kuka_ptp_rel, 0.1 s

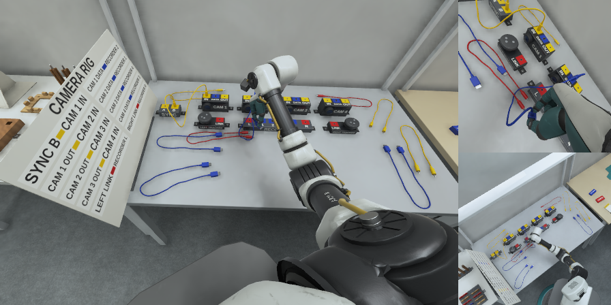R joints 33 30 92 30 -105 9, 501 -403 880, -34 8 -94, 93 -11 -35, 0, tips 15 37 124, 16 58 126, 7 45 63, -10 44 56, -22 42 51. Torso joints 311. Base. Head -29 50. Camera 89 -42 1403, 52 -31 -80, -48 -88 3

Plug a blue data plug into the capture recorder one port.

PTP_REL {A1 0.21, A2 -0.75, A3 -0.68, A4 -3.46, A5 0.26, A6 5.49}
GRIP(0.3)
SET_thumb({thumb_x 0.5, thumb_y 2.3, thumb_z -1.9})
SET_index({index_x 0.5, index_y -2.5, index_z -1.6})
